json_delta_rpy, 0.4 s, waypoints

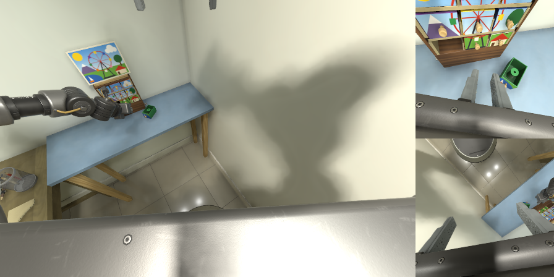R 441 31 570, 0 0 -100, 0 100 0, 110. L 679 394 103, 70 6 -71, 7 -100 -1, 23. Base. Camera 120 -3 635, 55 -3 -84, -6 -100 0

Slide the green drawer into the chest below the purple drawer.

{"right": {"position": {"x": 0.1, "y": -0.5, "z": -0.3}}, "left": {"position": {"x": -6.8, "y": -53.8, "z": -46.1}, "rotation": {"roll": -0.6, "pitch": 0.0, "yaw": -24.2}}, "base": {"forward": 0.1, "left": 0.0, "turn_left": 0.0}}
